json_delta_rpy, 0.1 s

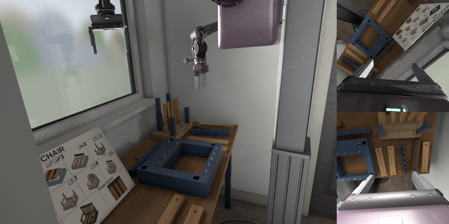R 369 -274 352, 0 0 -100, 14 -99 0, 110. L 504 239 575, 0 0 -100, 68 73 0, 110. Base. Camera -117 788 546, 54 -79 -29, -83 -55 -7

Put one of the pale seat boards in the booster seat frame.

{"right": {"position": {"x": -0.3, "y": 0.4, "z": 0.3}}}
